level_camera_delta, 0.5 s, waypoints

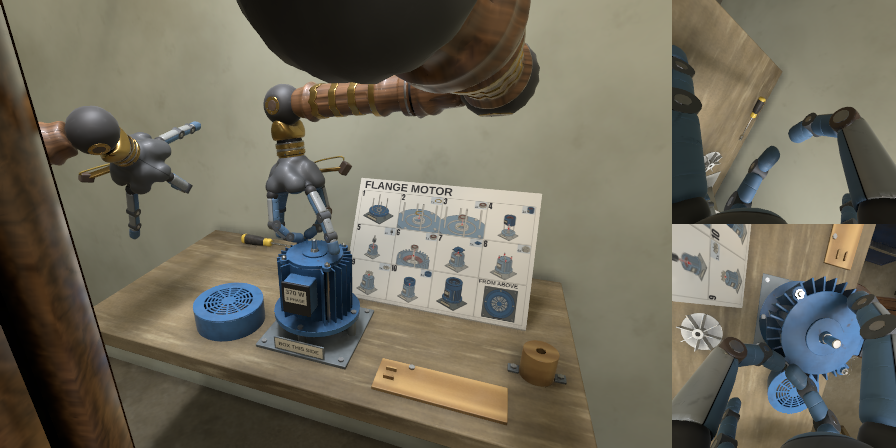R -78 377 808, 10 98 -17, -82 -1 -58, 5, tips 0 -12 163, 115 0 177, 4 13 164, -115 0 177. L -403 279 938, 5 57 82, -89 -34 29, 24, tips 0 22 163, 144 0 160, 0 -22 163, -146 0 157. Base. Camera 569, -1 39 92, 100 2 0

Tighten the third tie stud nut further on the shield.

R500502499500500500522t500490500i521500489m496511499r479500489 L500500500500500500501t500500500i503500497m500500500r500500500 B500500500
